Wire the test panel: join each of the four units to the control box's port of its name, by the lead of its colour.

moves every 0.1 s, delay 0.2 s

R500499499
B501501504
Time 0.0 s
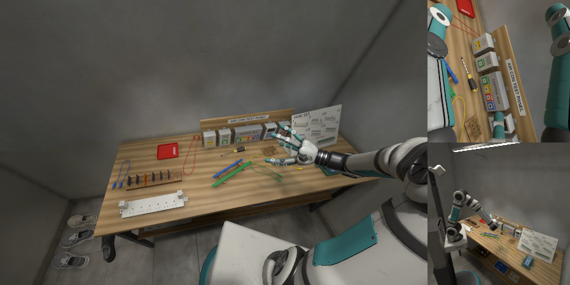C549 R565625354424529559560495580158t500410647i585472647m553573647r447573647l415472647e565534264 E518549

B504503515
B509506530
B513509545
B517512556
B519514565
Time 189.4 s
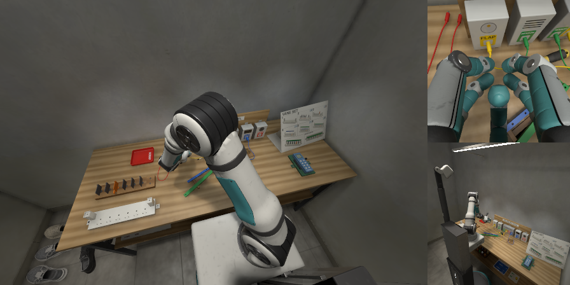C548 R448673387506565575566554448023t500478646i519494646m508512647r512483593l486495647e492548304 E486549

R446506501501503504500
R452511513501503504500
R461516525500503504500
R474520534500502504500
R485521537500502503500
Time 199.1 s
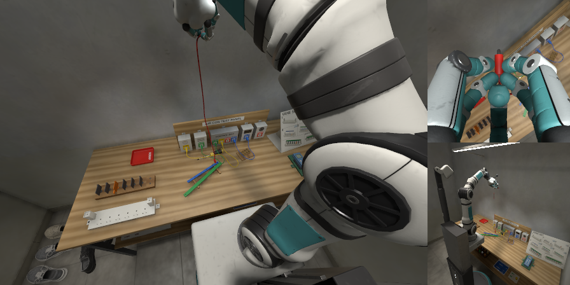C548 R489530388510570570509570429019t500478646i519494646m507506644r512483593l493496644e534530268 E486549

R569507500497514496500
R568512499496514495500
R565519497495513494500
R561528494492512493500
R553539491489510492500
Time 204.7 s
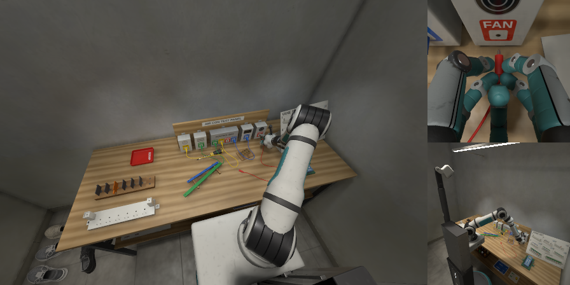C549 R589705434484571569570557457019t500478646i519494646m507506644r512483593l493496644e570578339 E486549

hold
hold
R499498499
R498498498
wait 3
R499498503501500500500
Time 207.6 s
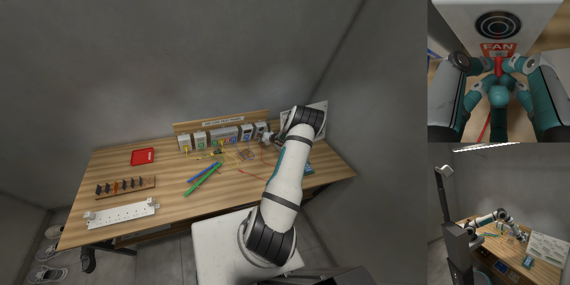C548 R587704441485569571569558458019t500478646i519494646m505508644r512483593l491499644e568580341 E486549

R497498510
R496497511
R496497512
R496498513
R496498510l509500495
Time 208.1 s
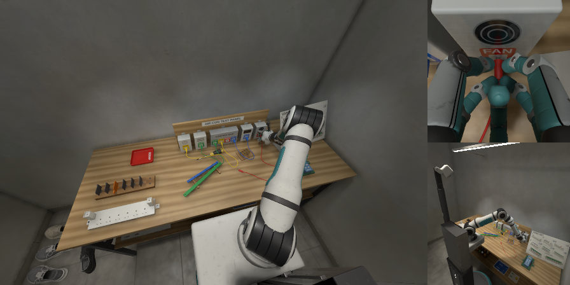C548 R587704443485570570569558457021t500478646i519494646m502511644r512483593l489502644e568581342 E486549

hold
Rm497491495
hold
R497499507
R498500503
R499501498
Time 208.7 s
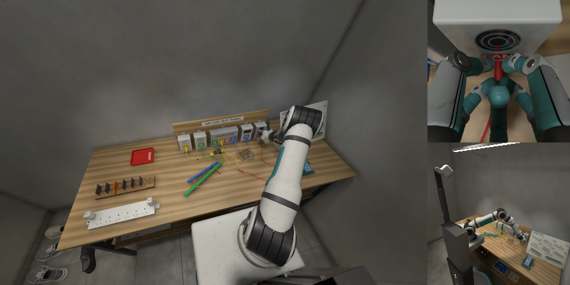C548 R587703444485570570569558457022t500478646i519494646m501512644r512483593l487503644e567581343 E486549

R500501494
R500501492
R500500493m494494495l506503496
Rm492496495l503504497
Rm493497496l501503499
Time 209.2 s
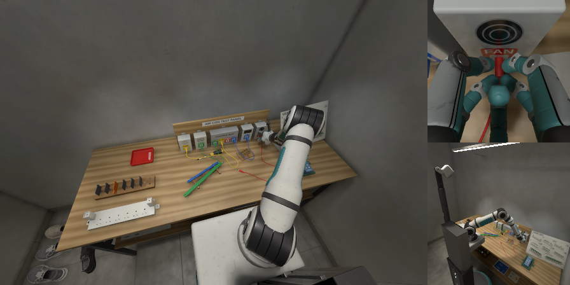C549 R587704441485569571569558458020t500478646i519494646m505508644r512483593l492499643e568580341 E486549

R500499498m495497497l502502499
Rm504506500l493498500
Rm504506500l493498500
hold
Rm505505502l494498502
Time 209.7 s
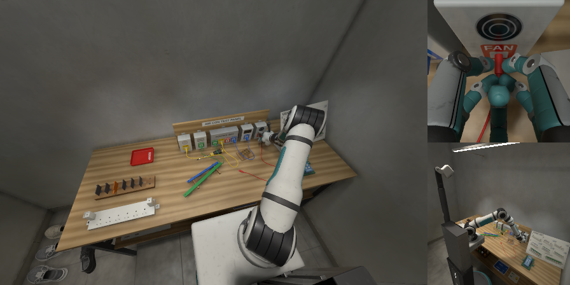C549 R587704441485569571569558458020t500478646i519494646m505508642r512483593l491498642e568580341 E486549

Rm502501503l498499503
Rm500498502l502499502
hold
Rm499498501l502500502
Rl500500502
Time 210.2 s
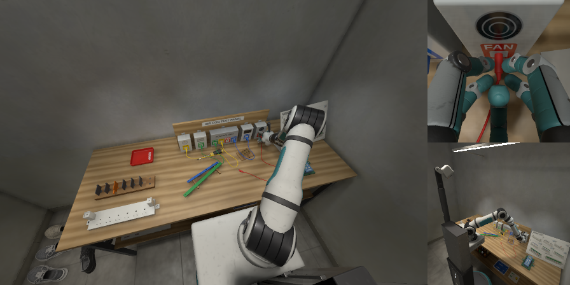C549 R587704440485569571569558458023t500478646i519494646m509512645r512483593l486496645e568580341 E486549

Rm500500501
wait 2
R500488494
R502477489500499500500
R505467481500497500500
R506463473500495501500
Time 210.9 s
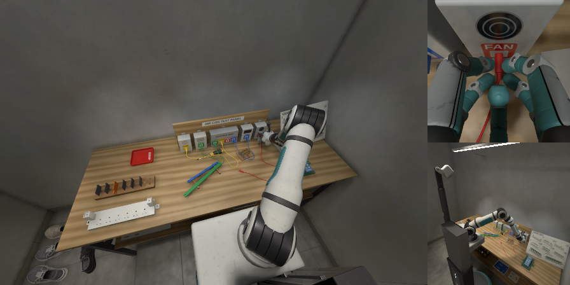C549 R587703440485569571569558458023t500478646i519494646m508511646r512483593l486496647e568578340 E486549

R505462464500491501500
R503464456501487501500
R499470450501483501500
R496477446500481501500
R493485444500480500500
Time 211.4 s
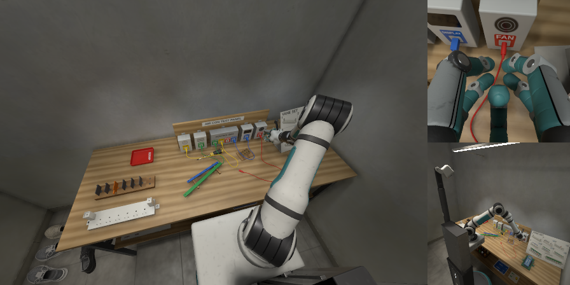C549 R590684424475568569574559468023t500478646i519494646m508511646r512483593l486496647e569562327 E486549

R491490443501479501500
R490496442501478501500
R490501442500478501500
R490508443500479501500
R490513445500481501500
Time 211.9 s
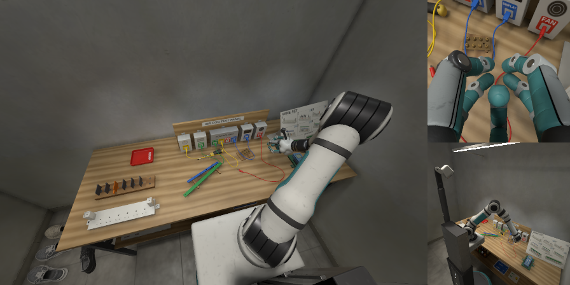C549 R585676394452567557580560497023t500478646i519494646m508511646r512483593l486496647e573553314 E486549

R489517450500483501500
R486519458500486501500
R483522470500489501500
R480523481500492500500
R481521494500495500500
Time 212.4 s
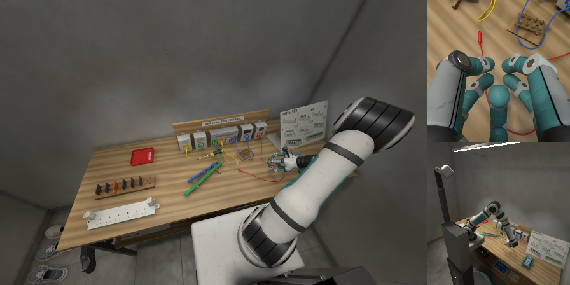C548 R578683367436566539576561523023t500478646i519494646m508511646r512483593l486496647e579555309 E486549

R483516502
R489509503
hold
hold
hold
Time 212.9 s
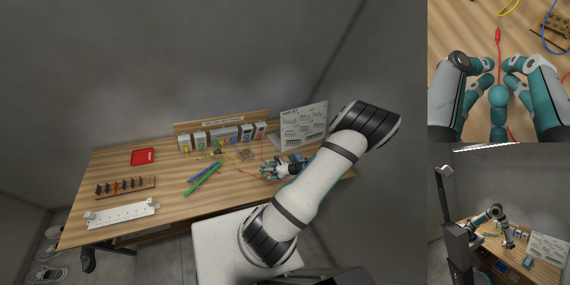C549 R570693363432565534573561529023t500478646i519494646m508511646r512483593l486496647e581559314 E486549

R492505503
R483511507500501500500
R476516509
R474518510500502499500
R473520511500502499500
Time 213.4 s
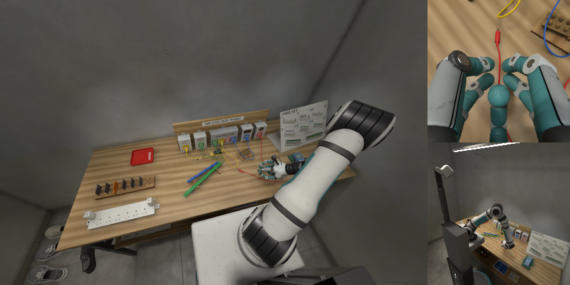C548 R566696365432565534574561528023t500478646i519494646m508511646r512483593l486496647e580561317 E486549

R473521510500502500500
R476521509500502500500
R479520509
R482518507
R486516505
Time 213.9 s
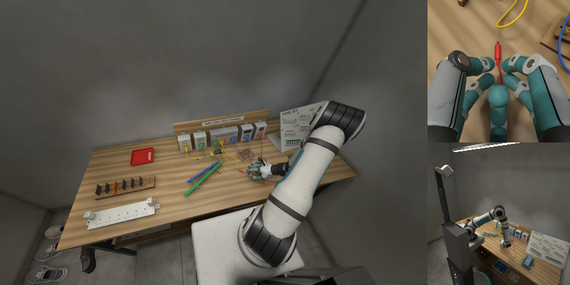C549 R553707371434566536575561526023t500478646i519494646m508511646r512483593l486496647e577568327 E486549

R490512504
R493509503
R497505501
hold
Rm499503501l497502501
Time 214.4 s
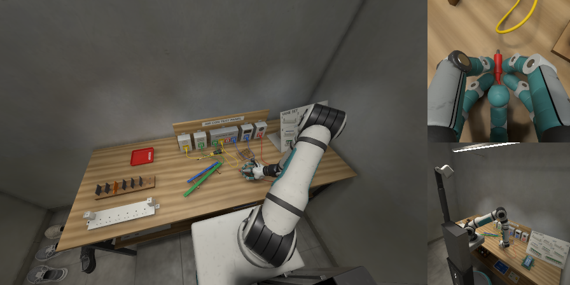C549 R546715375434566536575561526022t500478646i519494646m509511646r512483593l487495646e575574334 E486549

Rm498505502l496503501
Rm493496498l507506497
Rm489490491l513507491
Rm491491491l512506492
Rm493495494l508504494
Rl506505495
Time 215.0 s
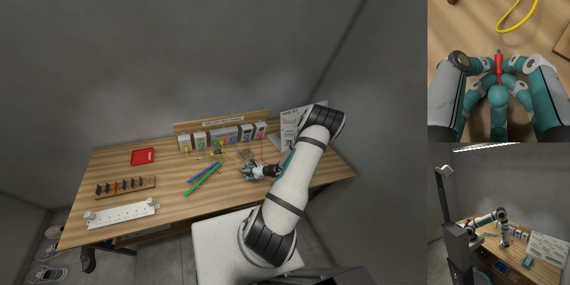C549 R546716375434566537575561526019t500478646i519494646m506507645r512483593l491497645e575575334 E486549

Rm493496496l506505496
Rl506504496
hold
hold
hold
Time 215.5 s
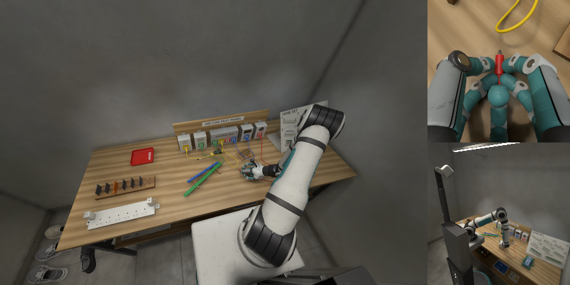C549 R546716375434566536575561526020t500478646i519494646m506508644r512483593l492497644e575575334 E486549

Rm492489490l513504490
hold
Rm491490491l513505491
Rm490492493l510507493
Rm490493493
hold
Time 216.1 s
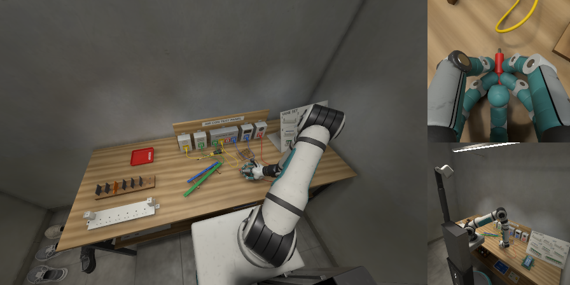C549 R546716375434566536575561526019t500478646i519494646m507505643r512483593l494495642e575575334 E486549

hold
hold
hold
R499489499500499498500
R498479500498497495500
R495476503495492489500
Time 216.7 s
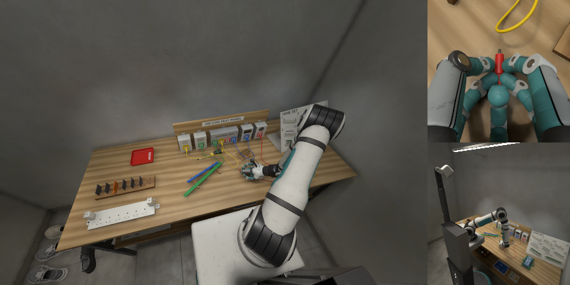C549 R546715375434566536575561526019t500478646i519494646m507506643r512483593l493496643e575575334 E486549

R492479505493489483500
R490482509492489479500
R488484510493492478500
R488486510495496480500
R488488510496499482500
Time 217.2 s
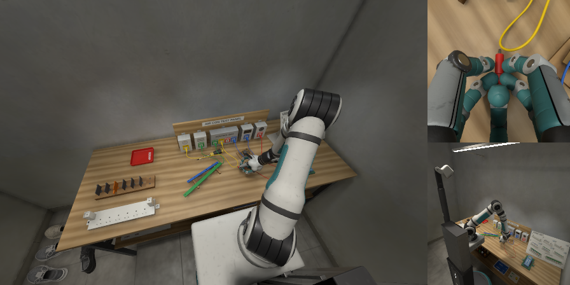C549 R543705378451585519585542532019t500478646i519494646m507506643r512483593l493496643e560559330 E486549

R488490510498502484500
R488491510500505486500
R489493509502507488500
R491493510503508490500
R492494510505509492500
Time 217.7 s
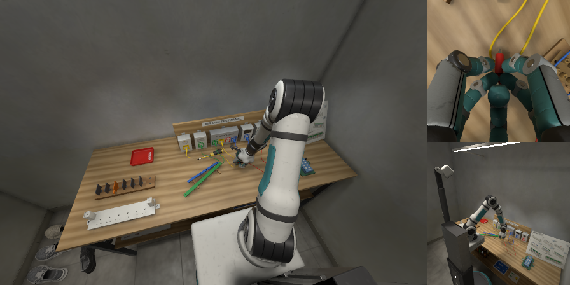C549 R537700383480597515595515528019t500478646i519494646m507506643r512483593l493496643e543550326 E486549

R492495510506510493500
R492496510507511495500
R493496511508511497500
R494496511508512500500
R495497511509512502500
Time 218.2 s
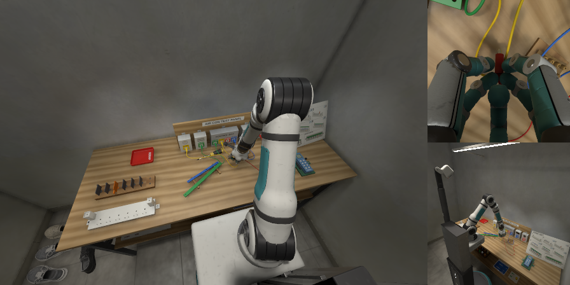C549 R533698390496596527599500512019t500478646i519494646m507506643r512483593l493496643e535548324 E486549

R496497511509512503500
R496498512510512504500
R496499513510512506500
R496499514510511509500
R497500514509512511500
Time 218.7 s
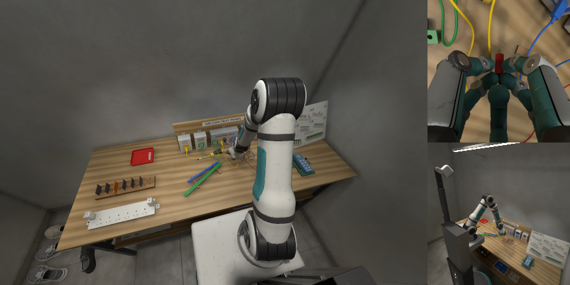C549 R531696397501590543599504490019t500478646i519494646m507506643r512483593l493496643e531548324 E486549

R498501514509512513500
R498502515509513515500
R497503516509514517500
R497505518508514519500
R497508519507513520500
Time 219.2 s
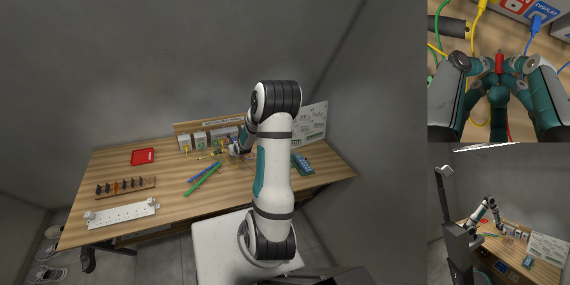C549 R528697406493581559591530470019t500478646i519494646m507506643r512483593l493496643e533552329 E486549

R497511520505510517500
R497513520504507512500
R497512517
R497510512
R498505506
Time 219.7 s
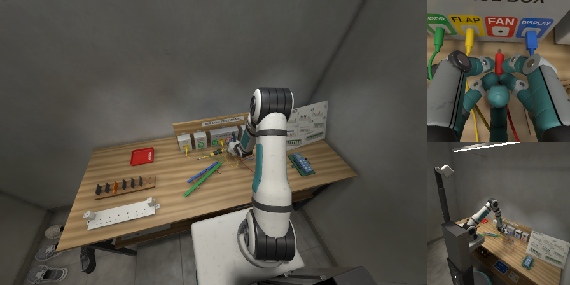C549 R526703417483571569571557459019t500478646i519494646m507506643r512483593l493496643e535562338 E486549

R500502501500500500500
R501499499
hold
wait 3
R502499500
hold
